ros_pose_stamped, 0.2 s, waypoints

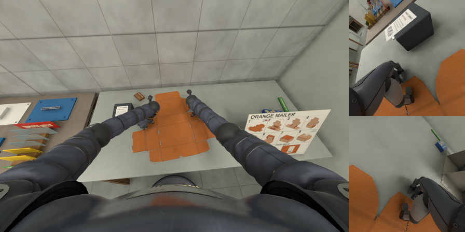R 596 -166 0, -4 17 -98, 19 -97 -18, 17, tips 17 24 106, 17 70 108, 6 43 74, -10 40 66, -22 39 60. L 525 187 0, 3 -17 -99, 19 -97 17, 17, tips 17 -24 107, 17 -69 108, 6 -44 74, -10 -40 66, -21 -39 60. Base. Head 0 58. Camera 118 0 766, 53 0 -85, 0 -100 0
right_pose: {position: {x: 0.5959, y: -0.1661, z: 0.0004}, orientation: {x: -0.991, y: -0.098, z: 0.009, w: 0.088}}
right_gripper: {position: 0.0171}
right_thumb: {thumb_x: 0.0170, thumb_y: 0.0244, thumb_z: 0.1063}
right_index: {index_x: 0.0172, index_y: 0.0695, index_z: 0.1076}
right_middle: {middle_x: 0.0063, middle_y: 0.0434, middle_z: 0.0744}
right_ring: {ring_x: -0.0100, ring_y: 0.0400, ring_z: 0.0660}
right_little: {little_x: -0.0217, little_y: 0.0394, little_z: 0.0595}
left_pose: {position: {x: 0.5250, y: 0.1871, z: 0.0000}, orientation: {x: 0.991, y: 0.098, z: 0.009, w: 0.085}}
left_gripper: {position: 0.0170}
left_thumb: {thumb_x: 0.0167, thumb_y: -0.0244, thumb_z: 0.1066}
left_index: {index_x: 0.0171, index_y: -0.0692, index_z: 0.1076}
left_middle: {middle_x: 0.0062, middle_y: -0.0437, middle_z: 0.0742}
left_ring: {ring_x: -0.0097, ring_y: -0.0404, ring_z: 0.0661}
left_little: {little_x: -0.0214, little_y: -0.0388, little_z: 0.0595}
base: {forward: 0.0000, left: 0.0000, turn_left: 0.000}
head: {pan: -0.002, tilt: 1.011}

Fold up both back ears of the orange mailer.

right_pose: {position: {x: 0.5960, y: -0.1661, z: -0.0007}, orientation: {x: -0.991, y: -0.098, z: 0.009, w: 0.088}}
right_thumb: {thumb_x: 0.0170, thumb_y: 0.0242, thumb_z: 0.1064}
right_index: {index_x: 0.0164, index_y: 0.0692, index_z: 0.1074}
right_middle: {middle_x: 0.0062, middle_y: 0.0435, middle_z: 0.0747}
right_ring: {ring_x: -0.0100, ring_y: 0.0401, ring_z: 0.0667}
right_little: {little_x: -0.0211, little_y: 0.0396, little_z: 0.0589}
left_pose: {position: {x: 0.5251, y: 0.1850, z: -0.0021}, orientation: {x: 0.991, y: 0.098, z: 0.008, w: 0.086}}
left_thumb: {thumb_x: 0.0168, thumb_y: -0.0251, thumb_z: 0.1062}
left_index: {index_x: 0.0170, index_y: -0.0696, index_z: 0.1082}
left_middle: {middle_x: 0.0061, middle_y: -0.0433, middle_z: 0.0742}
left_ring: {ring_x: -0.0098, ring_y: -0.0400, ring_z: 0.0661}
left_little: {little_x: -0.0208, little_y: -0.0388, little_z: 0.0596}
